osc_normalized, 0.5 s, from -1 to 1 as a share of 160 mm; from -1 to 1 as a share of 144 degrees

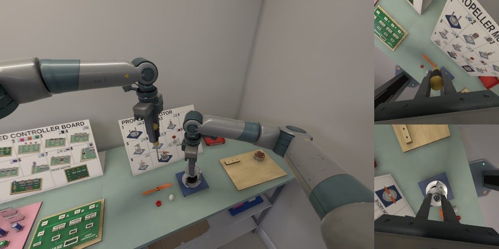R 577 -132 105, 0 0 -100, -94 35 0, 31. L 620 17 287, 0 0 -100, 89 -46 0, 29. Base. Camera 144 -19 667, 80 -17 -57, -20 -98 0

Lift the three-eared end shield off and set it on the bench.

[0.002, -0.006, 0.047, 0.000, 0.000, 0.000, 1.00, 0.000, 0.000, 0.000, 0.000, 0.000, 0.000, 0.71, 0.000, 0.000, 0.000]
